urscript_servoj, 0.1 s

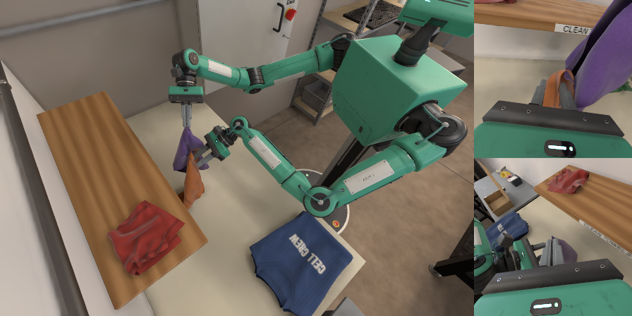R joints 66 14 -25 67 75 -88 -43, 783 -82 1218, 21 76 -61, 96 -26 0, 2. L joints 61 6 -68 81 0 -83 72, 772 -28 1070, 86 13 -50, 15 -99 0, 29. Torso joints 737. Base. Camera 818 473 1776, -22 -54 -81, -95 31 5
servoj([1.1514, 0.2413, -0.4397, 1.1655, 1.3100, -1.5358, -0.7436]) # right
rq_move(251) # right
servoj([1.0681, 0.0970, -1.1794, 1.4079, 0.0064, -1.4493, 1.2492]) # left
rq_move(188) # left
set_torso([0.737])
set_base([0.000, 0.000, 0.0000])

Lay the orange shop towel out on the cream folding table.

servoj([1.1514, 0.2411, -0.4394, 1.1659, 1.3108, -1.5362, -0.7439]) # right
rq_move(254) # right
servoj([1.0699, 0.0686, -1.1757, 1.3664, -0.0183, -1.4857, 1.2788]) # left
set_base([0.000, 0.000, 0.0001])
